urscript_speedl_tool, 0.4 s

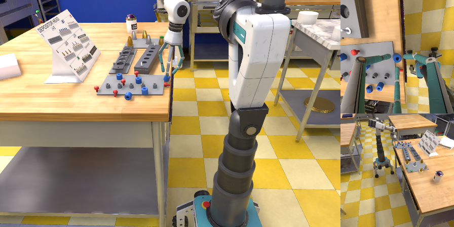R -18 490 1078, -17 99 1, 78 14 -60, 43, tips 0 -28 200, 24 14 200, -24 14 200. Base. Camera 1438, -1 56 83, 100 2 0

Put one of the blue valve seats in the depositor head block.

speedl(in_tool([0.000, 0.002, 0.039, 0.00, 0.00, 0.00]), a=5)
rq_move(193)
set_thumb([0.000, 0.000, 0.000])
set_index([0.000, 0.000, 0.000])
set_middle([0.000, 0.000, 0.000])
set_base([0.000, 0.000, 0.000])
